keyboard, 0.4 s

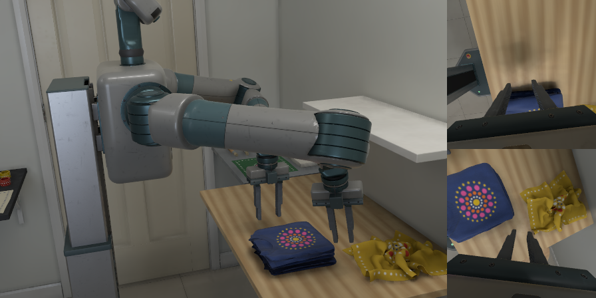R 299 640 1169, 17 98 13, 95 -13 -30, 30. L 115 677 1413, 0 100 0, 97 0 26, 56. Base. Camera 764, -1 30 95, 100 5 0

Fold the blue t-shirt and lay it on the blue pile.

R> d21 f1 s25 i6 e15 l2 x1
